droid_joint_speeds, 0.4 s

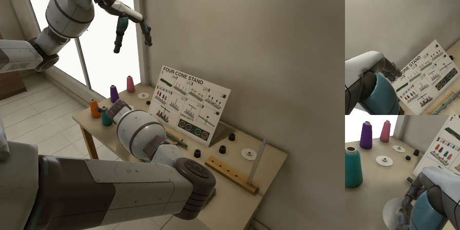R joints 72 11 -93 99 24 -60 72, 526 291 57, -10 18 -98, 86 51 1, 6, tips 24 38 133, 27 73 135, 8 55 81. L joints 67 51 -22 129 56 -109 45, 599 272 481, 0 0 -100, -100 0 0, 119, tips 21 14 152, 30 -130 154, 6 -130 154. Torso joints 520. Base. Camera 204 -492 789, 49 62 -61, 79 -61 1

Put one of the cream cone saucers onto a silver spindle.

[0.19, 0.34, 0.11, 0.41, 0.25, -0.11, -0.07, 1.00, 0.000, 0.000, 0.000, 0.000, 0.000, 0.000, 0.000, 0.000, 0.000, -0.01, 0.00, 0.00, 0.00, 0.00, 0.01, 0.00, 0.00, 0.000, 0.000, 0.000, 0.000, 0.000, 0.000, 0.000, 0.000, 0.000, 0.002, 0.000, 0.000, 0.000]
